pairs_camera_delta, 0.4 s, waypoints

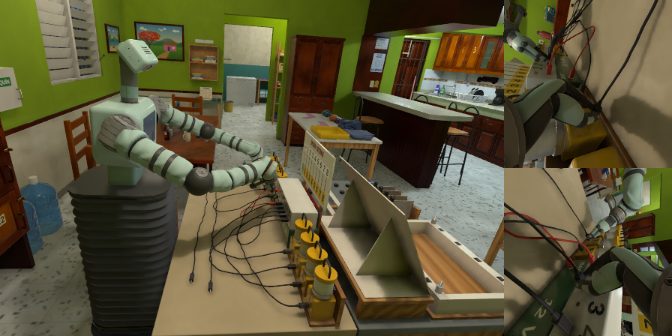R 98 117 1230, 36 85 38, -9 -38 92, 3, tips 14 29 105, 13 49 105, 6 38 52. L 74 101 1468, 36 85 38, -9 -38 92, 2, tips 15 -29 104, 14 -50 105, 6 -38 53. Base. Camera 676, 6 -93 -37

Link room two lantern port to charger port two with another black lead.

R: position x=+4 y=+2 z=-1 rotation rx=+0.0 ry=+0.1 rz=+0.0 grip=-3 thumb thumb_x=+0 thumb_y=+9 thumb_z=-3 index index_x=+2 index_y=-9 index_z=-3 middle middle_x=+0 middle_y=+0 middle_z=+0 | L: position x=+3 y=+0 z=+2 rotation rx=+0.1 ry=-0.1 rz=-0.1 grip=-1 thumb thumb_x=+0 thumb_y=-9 thumb_z=-3 index index_x=+1 index_y=+10 index_z=-3 middle middle_x=+0 middle_y=+0 middle_z=+0 | base forward=+0 left=+0 turn_left=+0.0
